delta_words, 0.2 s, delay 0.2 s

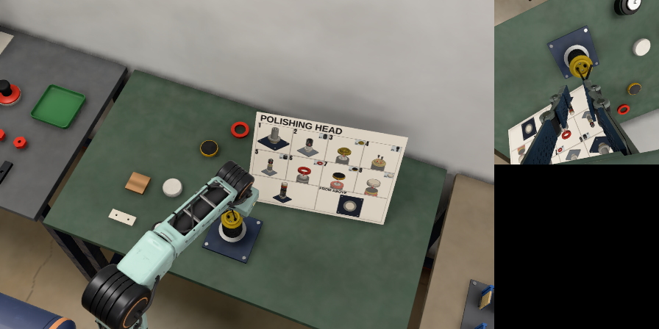R -24 1360 613, 1 98 22, -88 -9 47, 26. Base. Camera 1614, 0 88 48, 100 0 0

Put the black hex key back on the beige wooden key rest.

R right 6 down 1 near 9 tipaway 5 ccw 16 tipright 2
